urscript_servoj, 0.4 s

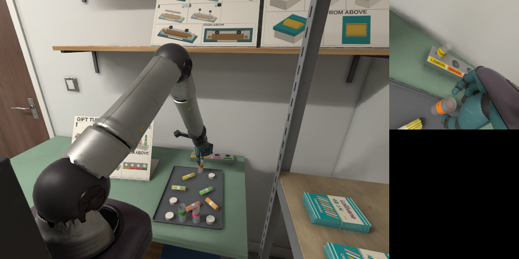R joints 18 57 8 86 47 0 -57, 669 -105 80, 0 0 -100, 100 -9 0, 24, tips 15 20 125, 15 74 125, 6 43 74, -10 40 66, -21 39 60. Torso joints 782. Base. Camera -158 -270 612, 89 21 -40, 23 -97 1
servoj([0.3105, 1.0014, 0.1318, 1.5006, 0.8148, 0.0016, -0.9956])
rq_move(192)
set_thumb([0.015, 0.020, 0.125])
set_index([0.015, 0.074, 0.125])
set_middle([0.006, 0.043, 0.074])
set_ring([-0.010, 0.040, 0.066])
set_little([-0.021, 0.039, 0.060])
set_torso([0.782])
set_base([0.000, 0.000, 0.0000])

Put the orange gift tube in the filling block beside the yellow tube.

servoj([0.3353, 1.0446, 0.1678, 1.4835, 0.7975, -0.0242, -1.0045])
rq_move(191)
set_thumb([0.015, 0.019, 0.125])
set_index([0.015, 0.073, 0.125])
set_middle([0.006, 0.044, 0.073])
set_little([-0.021, 0.039, 0.059])
